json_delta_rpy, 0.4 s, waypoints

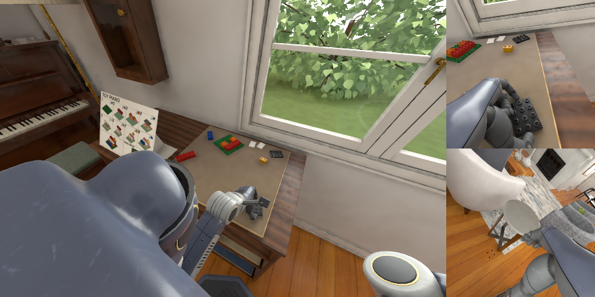R 365 -419 1014, 2 -1 -100, -65 -76 -1, 96, tips 15 -12 123, 21 106 124, 4 106 125, -13 107 122, -28 104 102. L 368 185 800, 28 -38 -88, -79 -61 1, 41, tips 15 -8 116, 15 -85 117, 6 -44 74, -10 -40 67, -21 -39 59. Base. Head 48 43. Camera 87 61 1369, 49 55 -68, 75 -67 0

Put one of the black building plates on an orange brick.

{"right": {"position": {"x": 0.1, "y": 0.3, "z": 0.0}}, "left": {"position": {"x": -0.7, "y": -0.1, "z": -4.3}, "rotation": {"roll": -0.1, "pitch": 0.2, "yaw": 0.0}, "grip": 0.21, "thumb": {"thumb_x": -0.1, "thumb_y": -7.1, "thumb_z": -0.9}, "index": {"index_x": 0.1, "index_y": 7.4, "index_z": -2.1}, "middle": {"middle_x": 0.0, "middle_y": 0.0, "middle_z": -2.6}, "ring": {"ring_x": 0.0, "ring_y": 0.0, "ring_z": -3.0}, "little": {"little_x": 0.0, "little_y": 0.0, "little_z": -2.0}}, "base": {"forward": -0.1, "left": 0.0, "turn_left": 0.0}, "head": {"pan": -0.2, "tilt": 0.0}}
